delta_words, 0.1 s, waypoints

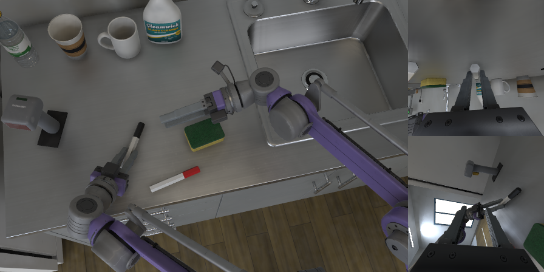R -69 797 341, -94 16 -30, 10 97 20, 45. L -178 929 304, 23 59 78, -96 0 28, 17. Camera 945, 2 93 36, 100 -2 0

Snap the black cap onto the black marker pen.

R right 0 tipaway 0 L up 1 tipaway 0 open 27
